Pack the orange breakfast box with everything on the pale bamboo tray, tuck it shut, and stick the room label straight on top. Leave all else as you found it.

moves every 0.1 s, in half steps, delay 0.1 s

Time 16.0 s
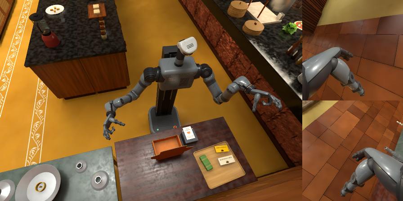C558 R449732338572486432431493428096t517487622i529606623m506607625r487540567e468798450 L667696353497531405424561522096t517513622i529394623m506393625r487460567e655783432

L381600371548548423500e515484496
L380622380546550421500e515482496
L384640395542552421500e516482498
L394654414538554424500e516482500
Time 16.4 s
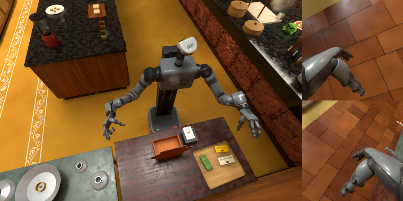C558 R449732337572486432431493428096t517487622i529606623m506607625r487540567e468798450 L642720327496566425481574565096t517513622i529394623m506393625r487460567e658779431

L408666432533556427500e516482500
L424672448529556431500e516482500
L440674464524554438500e516484502
L458670479521550446500e516484502
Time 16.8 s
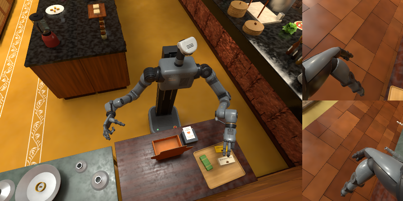C558 R449732338572486432431493428096t517487622i529606623m506607625r487540567e468798450 L624757314509581442545549575096t517513622i529394623m506393625r487460567e662775430

L475662491518546452500
L490650501515542458500
L501632508512538465500
L509614511512532471500
